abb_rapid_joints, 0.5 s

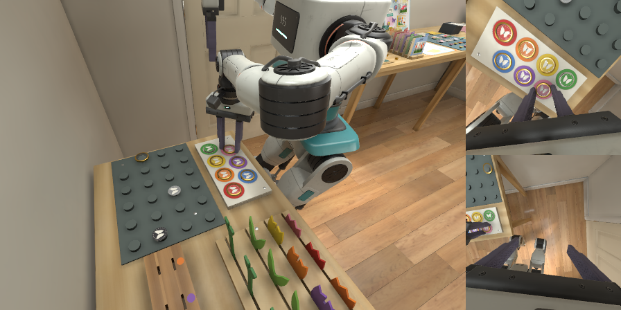R joints 116 40 -88 117 -63 97 -101, 348 -134 1030, 0 0 -100, 0 -100 0, 128. L joints 94 46 -104 132 -95 80 -32, 319 158 831, 0 0 -100, 88 -47 0, 40. Torso joints 308. Base. Camera 398 703 1285, -12 -74 -67, -99 14 2
T_ROB_R: MoveAbsJ [116.3,39.6,-88.3,117.0,-63.5,96.7,-100.6], vmax, fine, tool0;
T_ROB_R: g_MoveTo 128.0;
T_ROB_L: MoveAbsJ [93.7,46.0,-103.6,131.9,-95.3,80.3,-32.0], vmax, fine, tool0;
T_ROB_L: g_MoveTo 40.1;
Set_torso [307.9];
Set_base [0.0,0.0,0.0];

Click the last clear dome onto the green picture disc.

T_ROB_R: MoveAbsJ [116.2,39.4,-88.4,116.7,-63.5,96.8,-100.8], vmax, fine, tool0;
T_ROB_L: MoveAbsJ [92.0,45.8,-104.6,131.1,-97.6,79.2,-32.1], vmax, fine, tool0;
T_ROB_L: g_MoveTo 29.2;
Set_base [-0.2,0.0,0.0];
